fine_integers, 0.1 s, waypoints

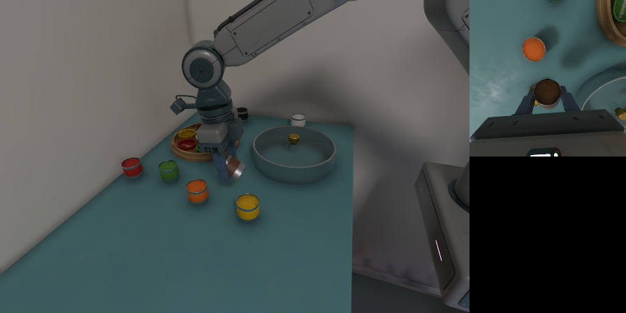R 605 150 961, -11 -4 -99, 7 -100 4, 48. Base. Camera 401 565 1294, 34 -76 -55, -92 -38 -5
60463,15035,96123,30959,1016,-1748,4824,0,0,0

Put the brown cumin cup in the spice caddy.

67236,5757,96148,30918,538,2838,3839,25,0,-1
